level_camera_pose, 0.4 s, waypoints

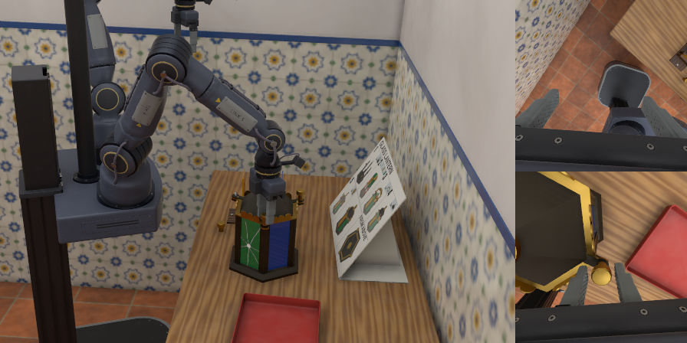R 51 834 1502, 0 100 1, 47 0 -88, 35. L -223 568 2192, 0 100 0, 51 0 -86, 110. Camera 1040, 2 43 90, 100 -4 0
R513708625500600501547500412035 L444642798500600500551500414110

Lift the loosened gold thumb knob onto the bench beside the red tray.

R513708625500600500452500412035
